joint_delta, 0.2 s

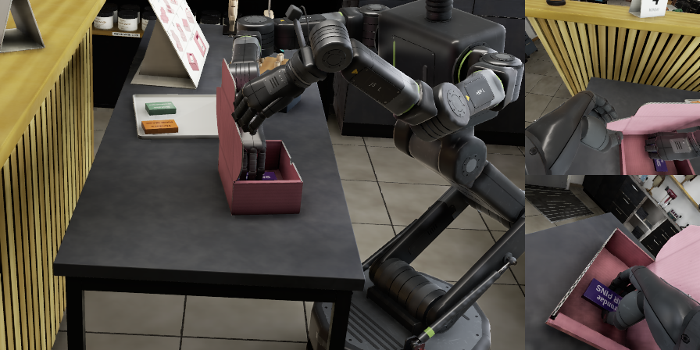R joints 95 20 -89 77 94 -52 -14, 579 31 819, 0 0 -100, 37 93 0, 36, tips 14 20 125, 21 71 125, 4 71 125, -13 71 122, -27 68 109. L joints 98 24 -39 46 76 -89 26, 688 185 1044, -21 -57 -80, -98 10 18, 26, tips 15 -26 124, 21 -67 125, 4 -68 125, -12 -68 122, -27 -71 110. Torso joints 181. Base. Camera 1488 1409 1614, -51 -75 -43, -84 53 7

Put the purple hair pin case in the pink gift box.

R498500500498499502498485t500511497i500494499m500497499r500497499l500501500 L500500500499500500499501t500500500i500500500m500500500r500500500l500500500 B500500500
